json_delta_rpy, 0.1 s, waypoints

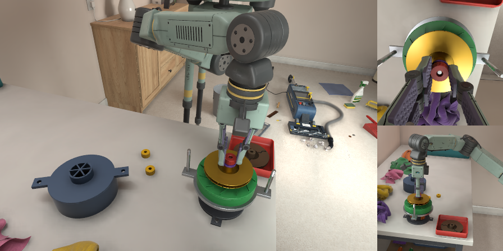R 736 164 155, -1 0 -100, -11 99 0, 23. Base. Camera 1104 176 489, -77 -23 -59, -32 95 4

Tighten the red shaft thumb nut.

{"arm": {"position": {"x": 1.2, "y": -0.5, "z": 0.5}, "rotation": {"roll": -0.2, "pitch": -0.4, "yaw": -18.5}, "grip": 0.15}, "base": {"forward": 0.1, "left": -0.6, "turn_left": -0.1}}
